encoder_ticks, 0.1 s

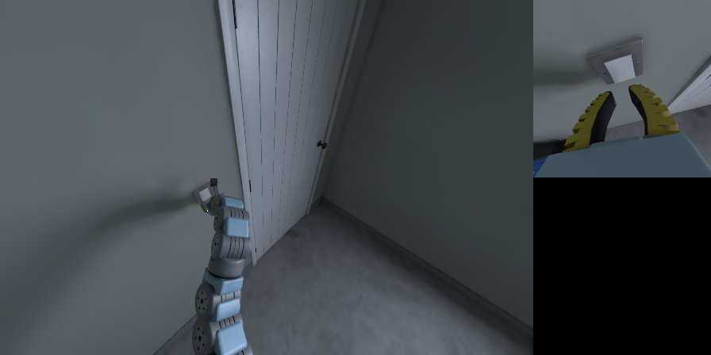R joints 20 11 -27 24 -16 -31 -42, 824 124 291, 68 41 -61, 51 -86 -1, 26. Torso joints 503. Base. Camera 301 -17 879, 72 -15 -68, -20 -98 0
2271,2175,1743,2326,1869,1697,1574,26,503,0,0,2048

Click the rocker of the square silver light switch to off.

2181,2171,1764,2361,1776,1651,1595,57,503,0,0,2048
